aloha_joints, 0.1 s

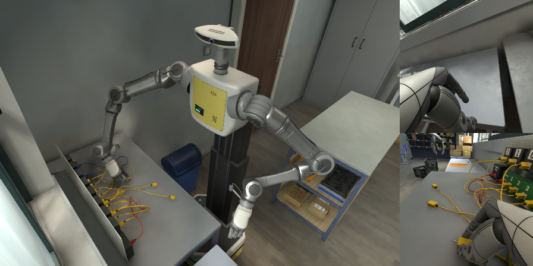R joints 47 54 -111 63 -7 49 78, 450 -307 17, -46 19 -87, 38 92 0, 3, tips 16 35 134, 17 63 135, 7 47 73, -11 44 64. L joints -37 47 -25 132 -15 -57 83, 299 368 117, 8 -15 -99, -87 -50 1, 18, tips 15 -27 135, 16 -75 135, 7 -47 80, -11 -43 71. Torso joints 916. Base. Camera 859 690 1146, -56 -56 -61, -73 68 4
[-0.638, 0.816, -0.438, 2.310, -0.268, -0.994, 1.454, 0.17, 0.015, -0.027, 0.135, 0.016, -0.075, 0.135, 0.007, -0.047, 0.080, -0.011, -0.043, 0.071, 0.826, 0.945, -1.945, 1.100, -0.124, 0.854, 1.370, 0.03, 0.016, 0.035, 0.134, 0.017, 0.063, 0.135, 0.007, 0.047, 0.073, -0.011, 0.044, 0.064, 0.916, 0.000, 0.000, 0.000]

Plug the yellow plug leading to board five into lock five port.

[-0.640, 0.816, -0.437, 2.310, -0.270, -0.993, 1.454, 0.17, 0.015, -0.027, 0.135, 0.016, -0.074, 0.135, 0.007, -0.047, 0.080, -0.011, -0.043, 0.071, 0.861, 1.005, -1.944, 1.192, -0.145, 0.827, 1.404, 0.00, 0.019, 0.063, 0.124, 0.022, 0.039, 0.125, 0.007, 0.047, 0.070, -0.011, 0.045, 0.061, 0.917, 0.000, 0.000, 0.000]
